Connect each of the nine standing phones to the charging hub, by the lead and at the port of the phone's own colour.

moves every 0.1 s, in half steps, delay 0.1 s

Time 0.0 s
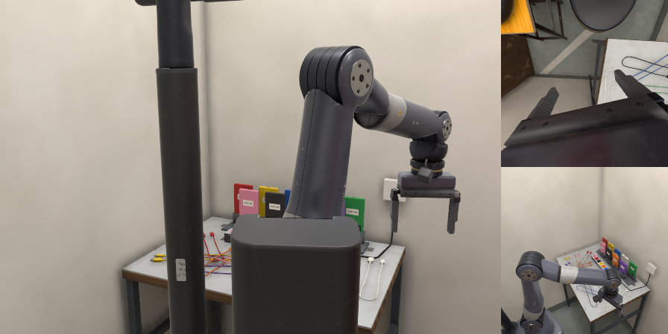C513 R593595490500600500401500510110e534509437

hold
B502502499
B507509497
B513518494
B520527491
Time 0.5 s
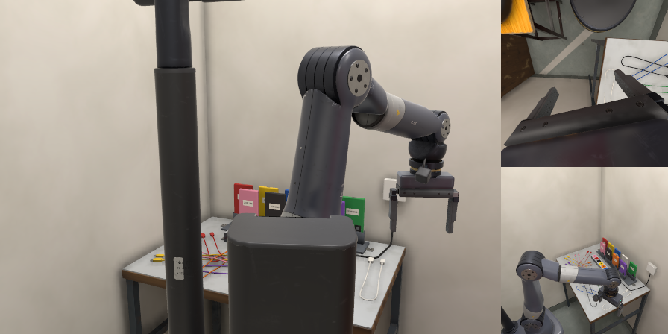C513 R591595492500600500401500511110e531509440

B526535488
B531541485
R498500501 B535546484
B538549483
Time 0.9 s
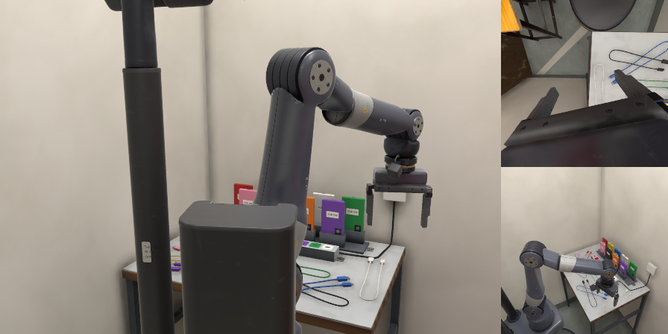C513 R579595504500600500401500516110e517509454

B540552482
B540552481
B539551481
B537548483
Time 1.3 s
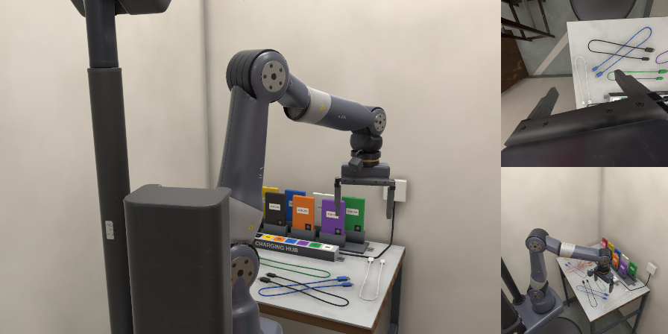C513 R563595521500600500402500521110e499509474

B534544485
B529539486
B524532488
B519525491
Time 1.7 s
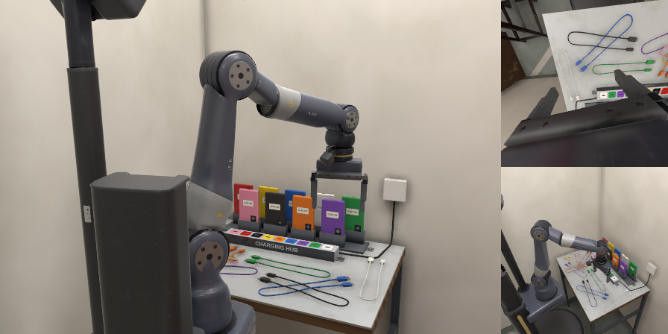C513 R552595534500600500403500525110e486509490

B513517494
B506508497
hold
hold
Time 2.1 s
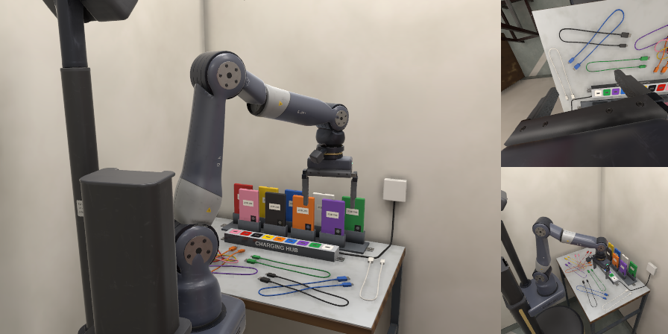C513 R550595538500600500404500526110e483509495

hold
hold
R483512511500500500460
R466526522499504503460
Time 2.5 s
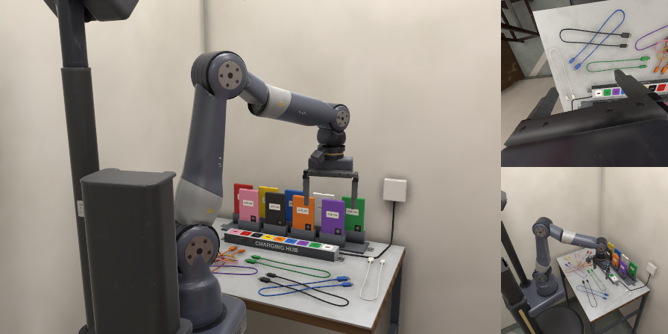C513 R549596538500600500404500527109e483509495

R453536531495520512460
R448542534491538521460
R450540533489548526460
R456534528489550526460
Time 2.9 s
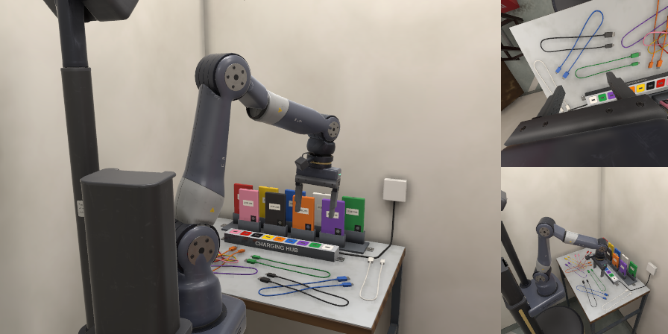C513 R538605545486599496414490550073e487511500

R463530524489550526460
R465528523488550529460
R466526522488548529500
R468526521488550529500
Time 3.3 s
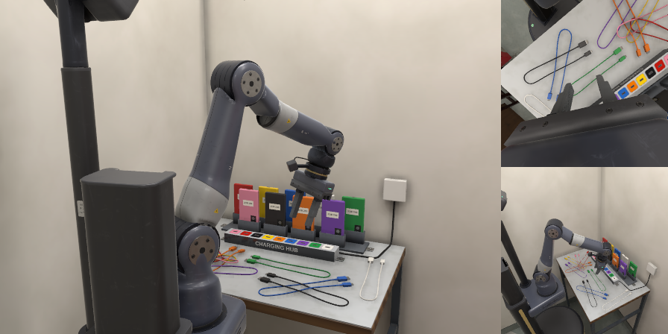C513 R530611551464593496441481579037e494515507

R467524519490550528500
R467524519489550526500
R467526519489550526500
R469528518490550528500
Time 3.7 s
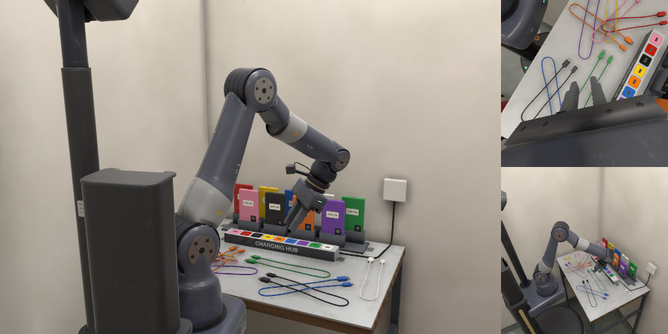C513 R523617555446584505480481596024e501519510

R468528521488550529500
R466528522487550527500
R465532523489550526500
R462540522489548526500
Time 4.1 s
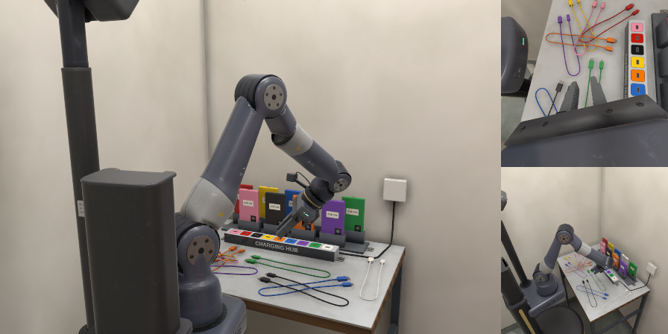C513 R516624560434572522521490597024e506522513

R462550522490542523500
R465556520493534517500
R475550513496520509500
R487534505
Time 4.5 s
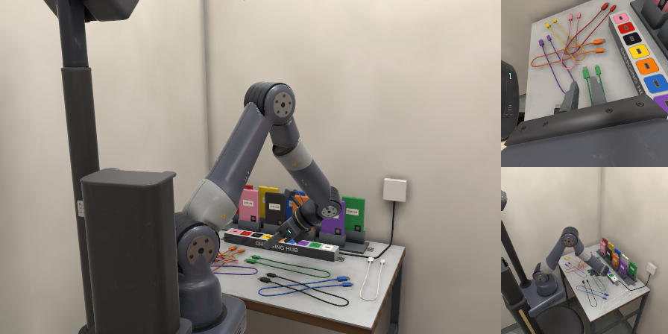C513 R509635565432565534545500589024e511527517

R494520501
R497510499
hold
hold
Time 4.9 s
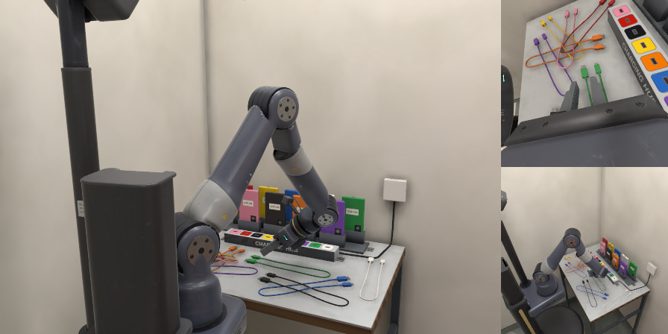C513 R508638565432565534545500589024e512529518

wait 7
R488510504
R474522511
R465530516
R465532519501500502500
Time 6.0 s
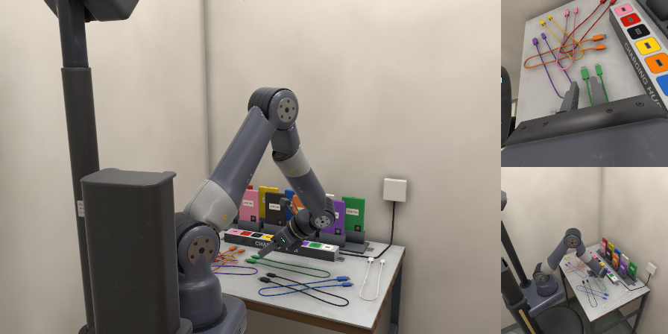C513 R504641567432565534545500589024e512530521

R467528515
R476522510
R485512506
R492506502
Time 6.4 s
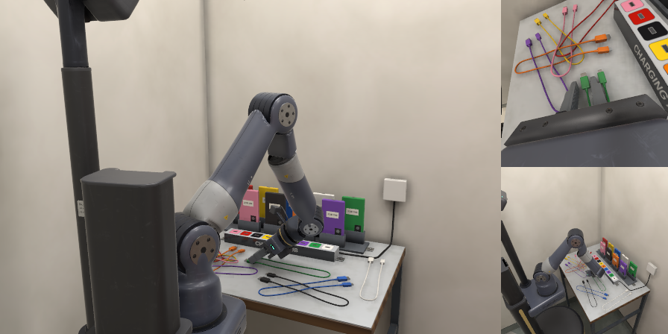C513 R498647570431564534545500589024e512533526

hold
hold
R500500500500500500476
hold
hold
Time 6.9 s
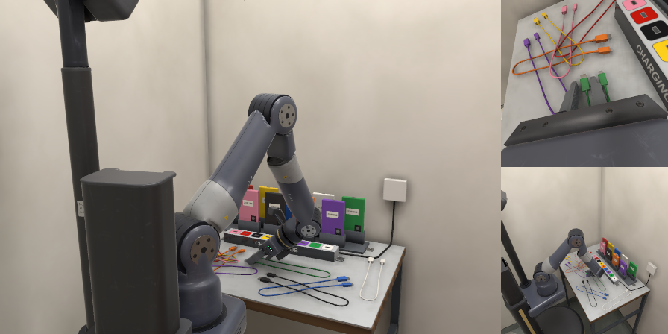C513 R498647570431564534545500589019e512533526

hold
hold
hold
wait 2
R499478498504500495500
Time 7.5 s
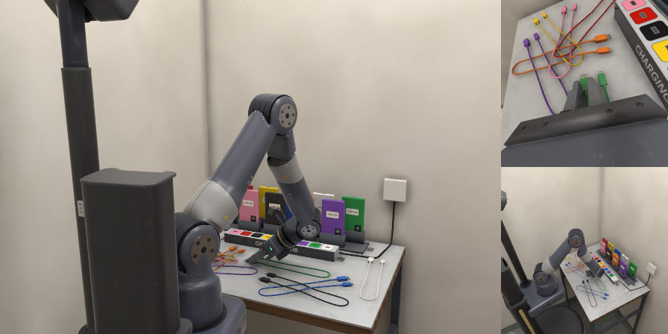C513 R498647570431564535545500589015e512533526

R499454498508498489500
R502438499518494479500
R505434502530492471500
R515442503535490464500
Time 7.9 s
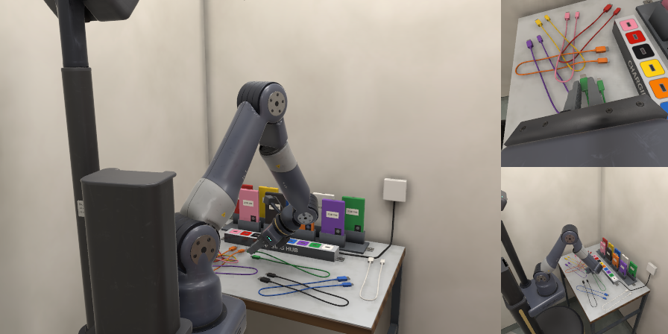C513 R498636570440568541540481590015e503523518

R527454504535488459500
R538472507531486457500
R543484509531486455500
R547490512528486454500
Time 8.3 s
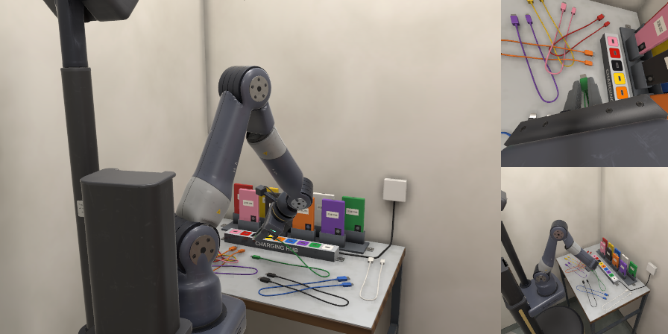C513 R506629572458573554520449584015e495516509

R546492510525484453500
R545492508520482451500
R543492509517482451500
R541492510514480450500
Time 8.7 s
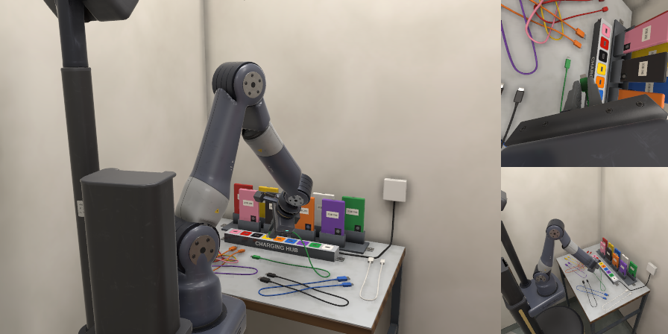C513 R516627574478575562487434574015e492514506

R541492510513478451500
R541492510508478451500
R543492509505478450500
R543492509502478447500
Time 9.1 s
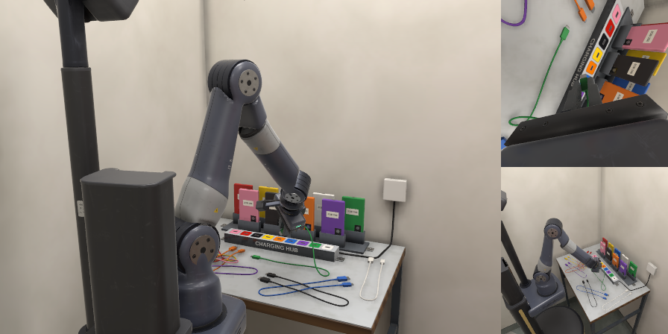C513 R525625577496576565451441565015e490513505

R545490508500478448500
R548490509498478449500
R548492511494478449500
R552492513491478448500
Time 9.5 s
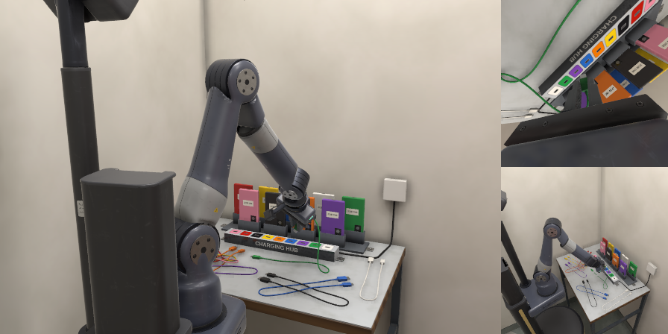C513 R535624579514575565423467555015e489513506

R557494513490480451500
R552518509486482460500
R540540508481484472500
R523544506485490485500
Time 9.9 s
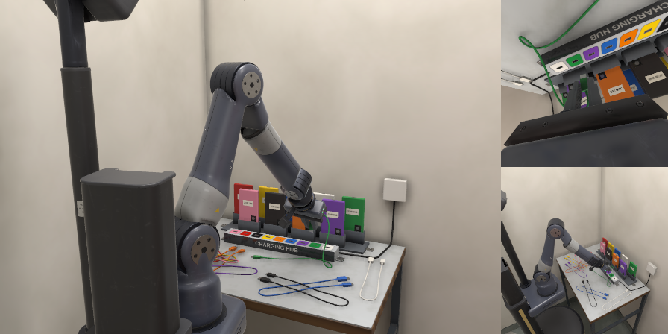C513 R546627581528575560411498545015e494516511

R505534502492496497500
R499520498
R499508498
R499502498501500502500
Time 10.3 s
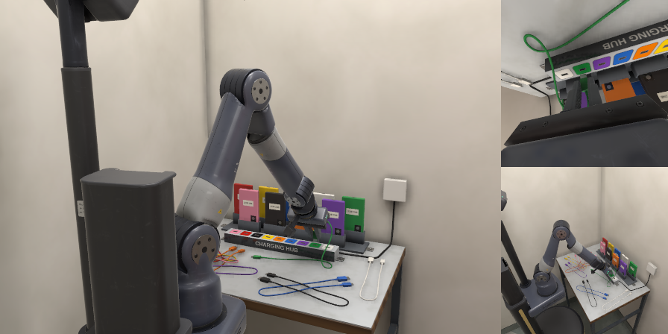C513 R547633582528577558410501543015e497518514

hold
hold
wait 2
R498506501502500499500
R498512501
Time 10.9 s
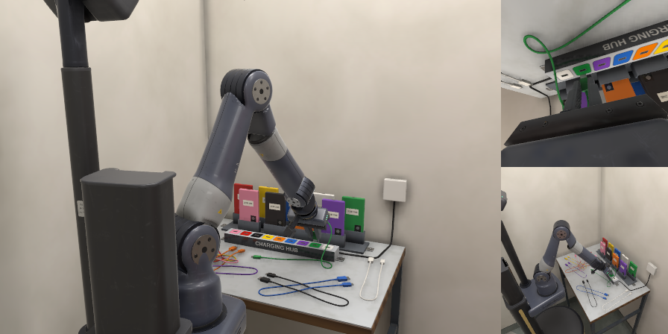C513 R547633582527577558410500543015e497519515

R498514501501502497500
R499512498
R499510498
R501512497
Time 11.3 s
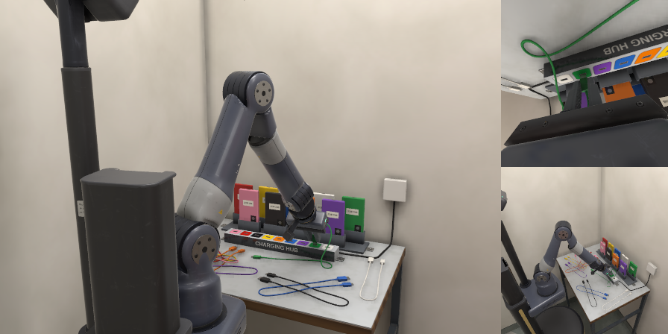C513 R547636582529576558410501544015e498520516

R499516498
R499522498
R499526498
R499528498
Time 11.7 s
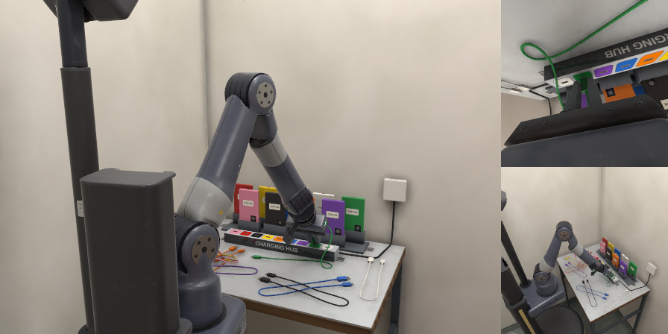C513 R547638582529575559410501544015e500521518

R499526498
hold
R499518498
R499508498
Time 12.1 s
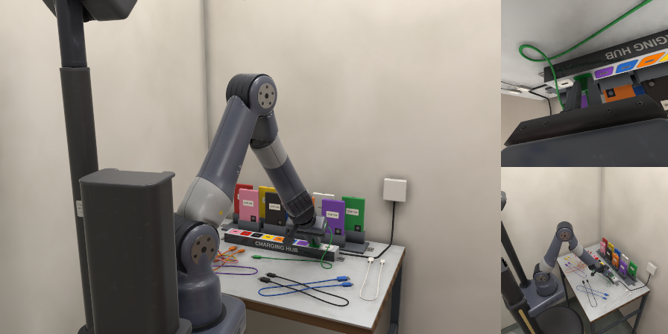C513 R547638582530574560410501544015e500521518

R499502498
R499496498
hold
hold
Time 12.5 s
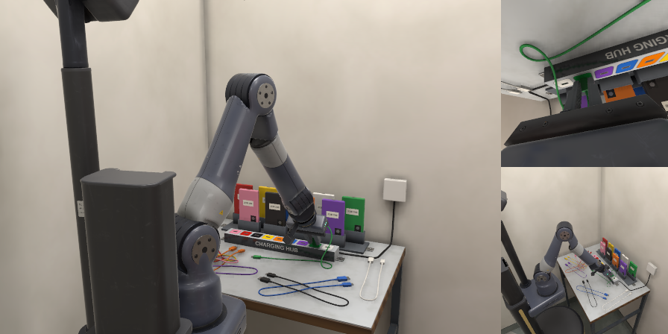C513 R547638582529576558410501544015e499521517

hold
R499496498500500500510
R499496498500500500508
hold
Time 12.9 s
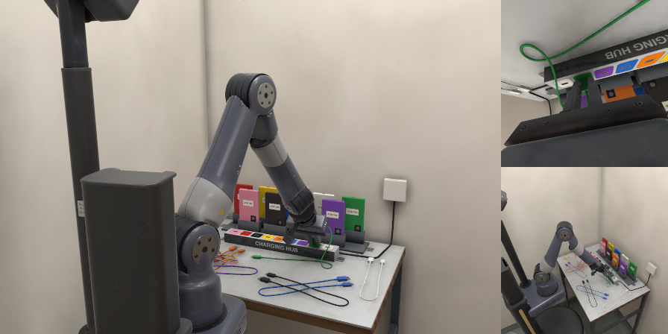C513 R547637582529576558410501544024e499521517

hold
R497492495
R492480484
R486466473505502504500
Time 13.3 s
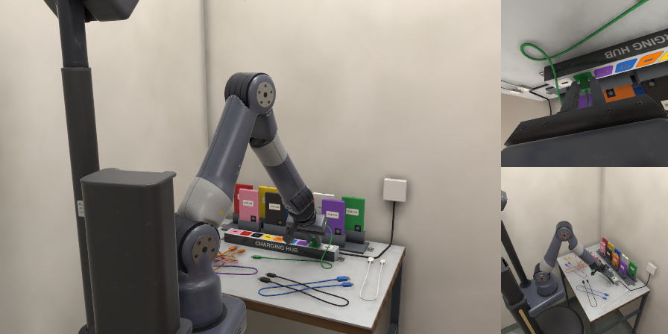C513 R546636581529576558410501544023e498519515

R482456466512508510500
R477458469516514521500
R474466475520520535500
R470480486521522545497
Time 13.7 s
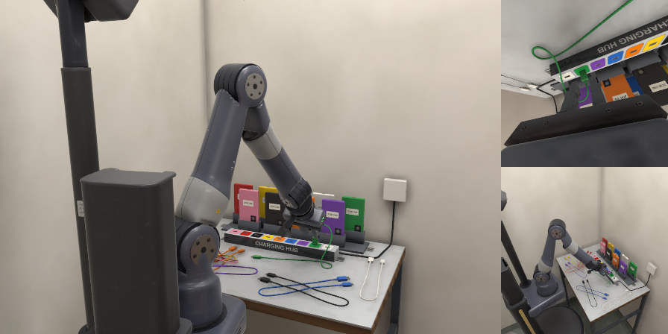C513 R542627575525574563415486550023e492514506

R469488493517520550500
R470494498512518553500
R470496500510516554500
R471498501505516554500
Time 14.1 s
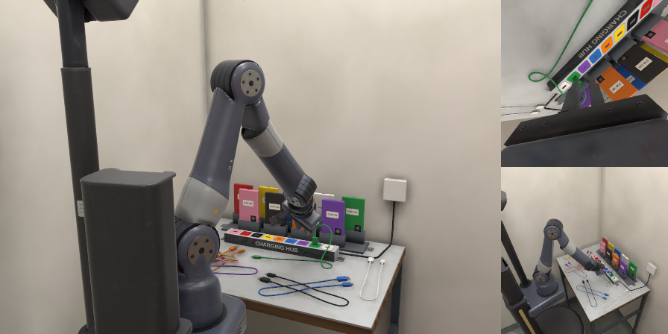C513 R535625573507572569435450558020e494514504

R471498501500514556500
R471500501496514556500
R474502502490512555500
R475500504485510553500
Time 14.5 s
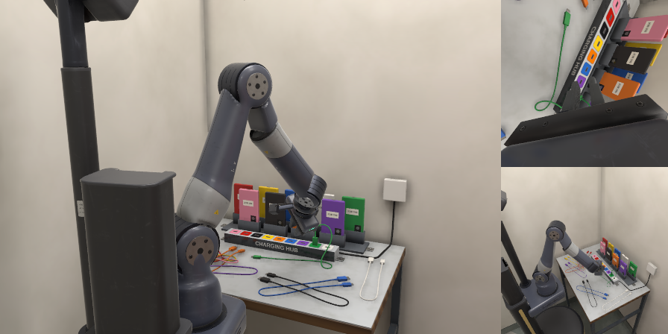C513 R529625574484571569467431564020e498516506

R472502503480510553500
R472502503474508550500
R472504503469506548500
R472506503464506544500
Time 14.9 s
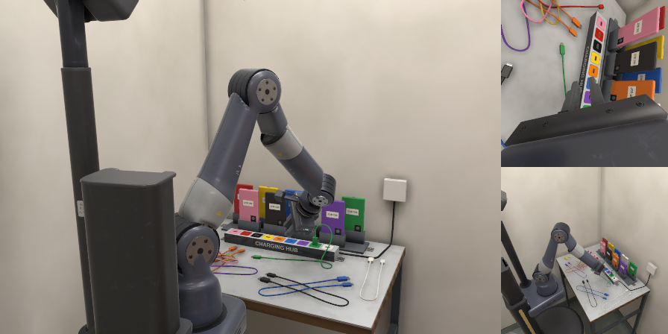C513 R523625575460571558498436577020e503520510

R471508504460504541500
R471510504456502537500
R472514503453502531500
R475522504452502525500
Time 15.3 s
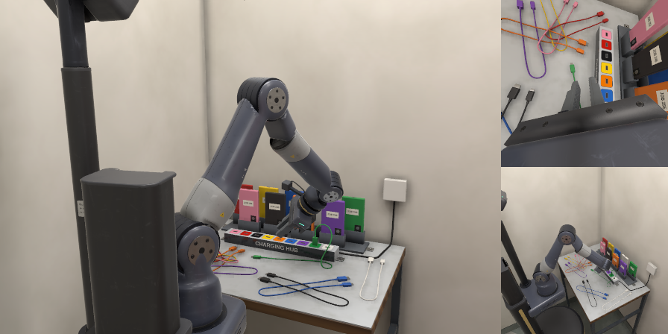C513 R517628575440572536515466593020e508526519

R479530502454500520500
R485534501463500515500
R489532501480500510500
R493524499494500505500
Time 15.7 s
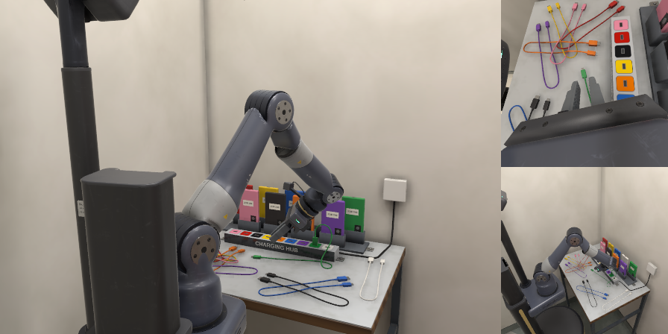C513 R513634576431571514518498598020e512534527

R496512500
R498504501
hold
hold
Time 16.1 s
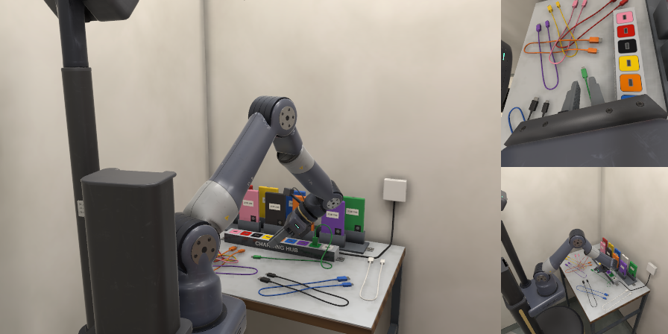C513 R512637576429570513518500598020e513535528

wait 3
R488512499500498500500
R476524501
R465532502
R462536504
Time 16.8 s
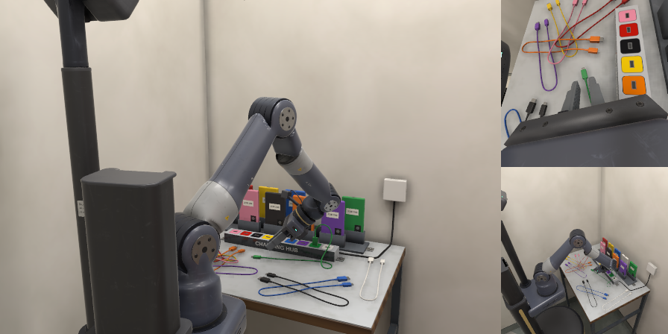C513 R509641577429570513517500598020e512536531

R468532503
R474522502
R485512501
R493506499
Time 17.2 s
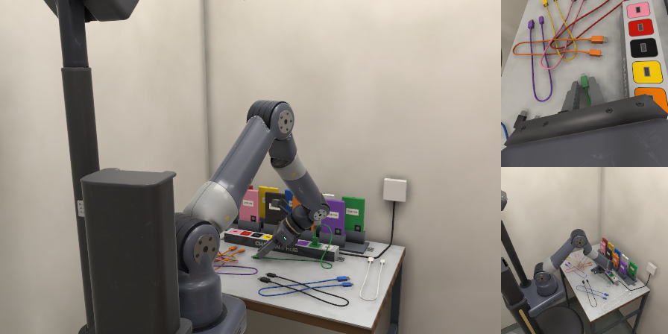C513 R503647578429570513517500598020e511538534

R497502499
hold
R499500498500500500480
hold
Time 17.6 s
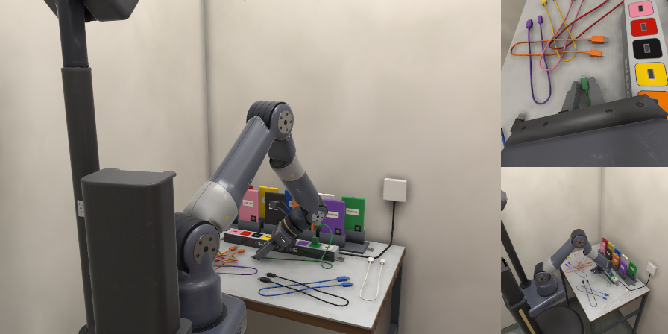C513 R502647578429570513517500598015e511538534

hold
hold
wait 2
R499476498504500498500
R500450500508500494500
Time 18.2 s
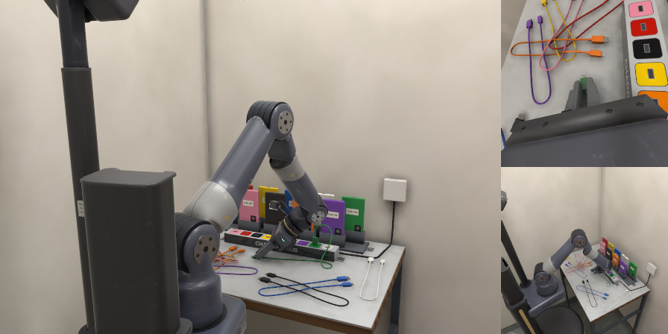C513 R502646578430570513517499598012e510537533

R513424504515500485500
R530410509521500480500
R555414519530496471500
R577428523535492464500
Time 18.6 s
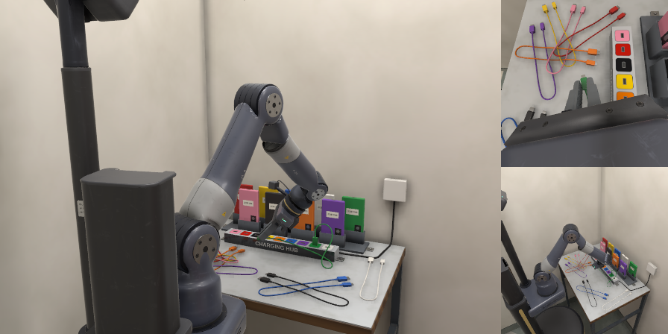C513 R509628580441577525515480597012e502525522

R591438518537492458500
R595442505535490455500
R588440479531490452500
R580438454528492449500
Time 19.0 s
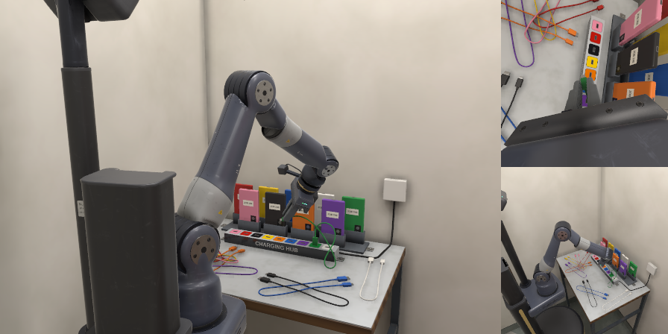C513 R529615581466584542496454588012e497517511

R568438435522490448500
R561440427517488446500
R561444435512488444500
R565446452510488445500
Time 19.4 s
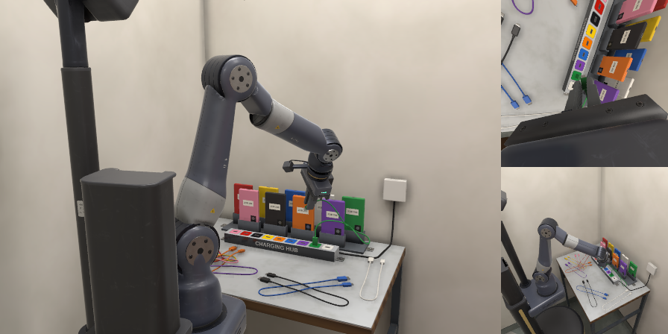C513 R543602567496584553468448580012e485510496

R570454488506482447500
R574464525503474449500
R571474558499470451500
R565482577499466451500
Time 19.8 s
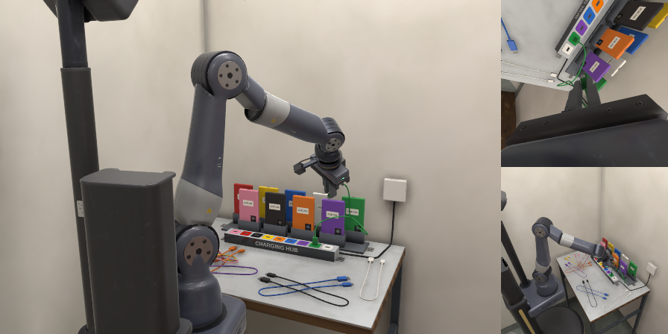C513 R559593570518580557437465569012e485510496

R561490590498466454500
R559494596497468456500
R555500597499470460500
R554506594500474466500
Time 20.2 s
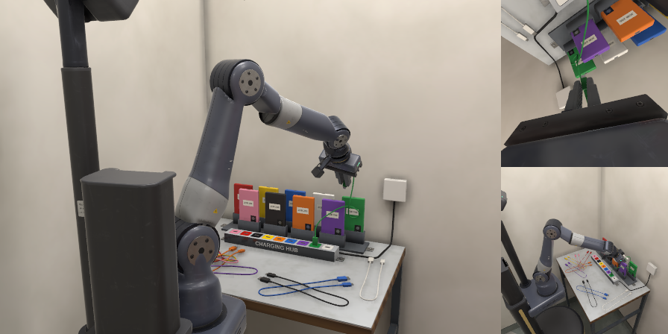C513 R572592591529573562414491551012e495515507

R547524581500484478500
R534540566499490489500
R519540537499496498500
R506534512497498504500
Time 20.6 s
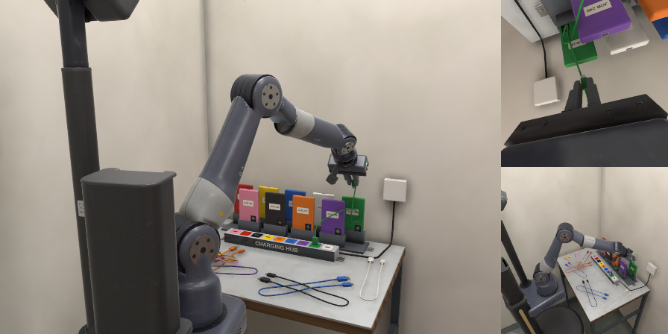C513 R580599605531570564410501543012e504523517

R498520501
R496510497
hold
R499500498
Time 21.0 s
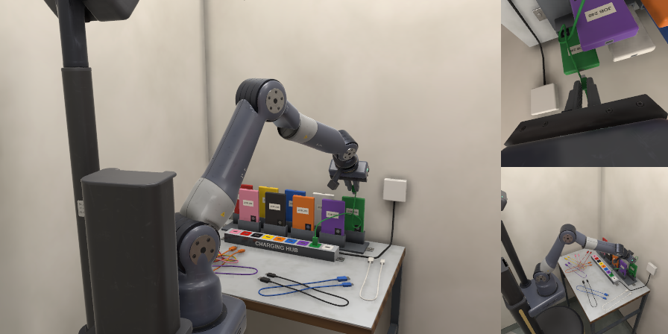C513 R580602605530571563410500543012e505524518

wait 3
R499504498
R498510496500502500500
R498512496
R499510498
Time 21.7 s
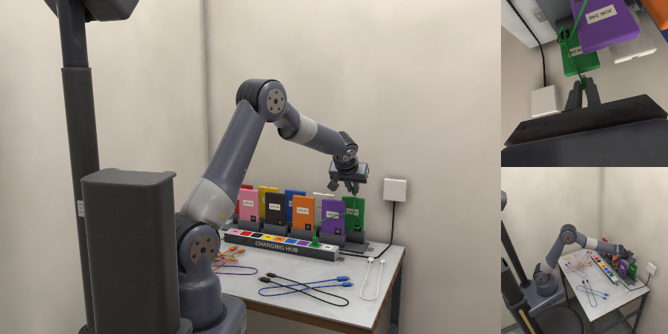C513 R580603605530571563410500543012e506524518

R499512498
R499514498
R497518499
R499524498
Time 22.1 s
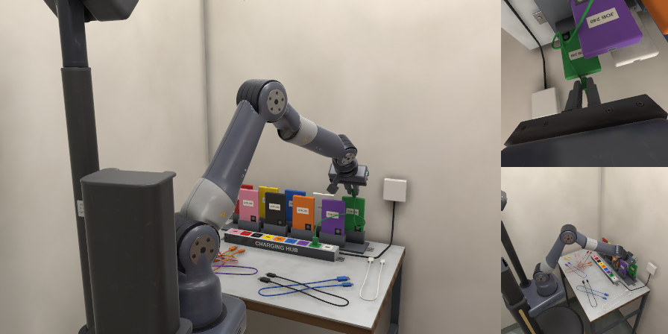C513 R580605605531571564410500543012e506525518

R499528498
R499526498
R499528498
hold
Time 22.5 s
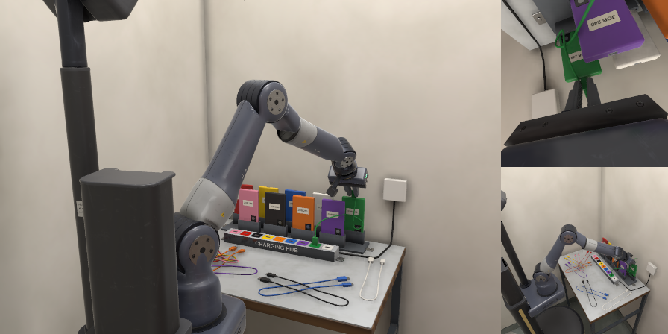C513 R580606605532569565410501543012e506525519

R500518500
R500508500
R500502500
R499498498
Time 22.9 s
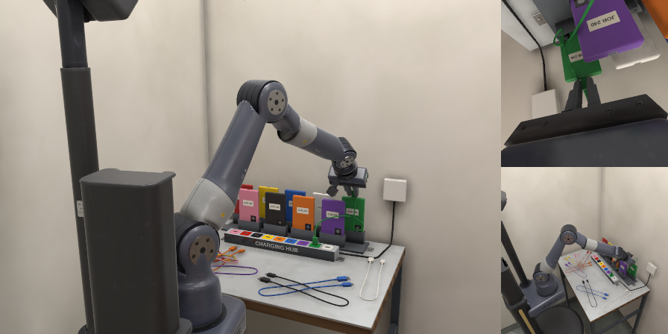C513 R580606605531571564410500543012e506525519

R499496498
hold
hold
R499496498500500500510
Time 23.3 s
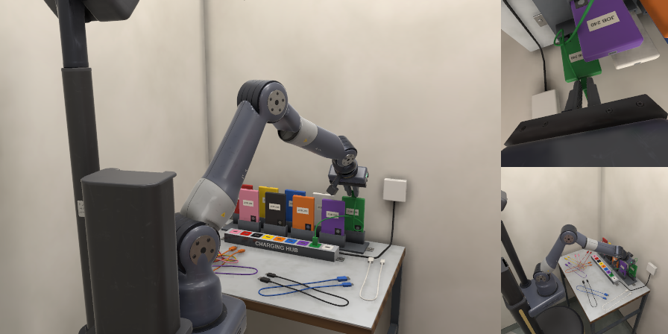C513 R580606605530572563410500543012e506525519

R499496498500500500508
hold
hold
R496492493500500500503
